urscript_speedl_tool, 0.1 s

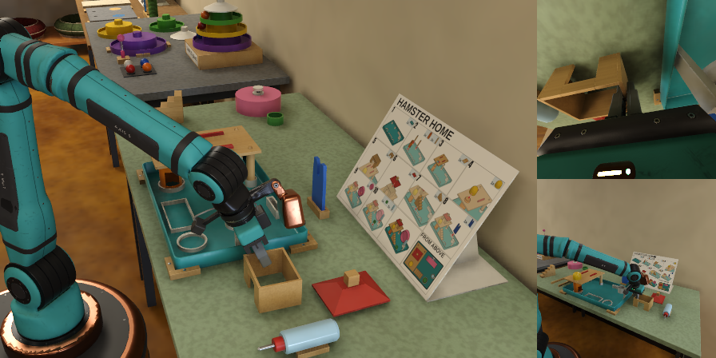R -11 691 919, 36 93 11, -30 0 95, 4. Base. Camera 739, 0 48 88, 100 0 0

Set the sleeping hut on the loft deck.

speedl(in_tool([-0.078, 0.034, -0.194, 0.00, 0.00, 0.00]), a=5)
rq_move(255)
set_base([0.000, 0.000, 0.00])
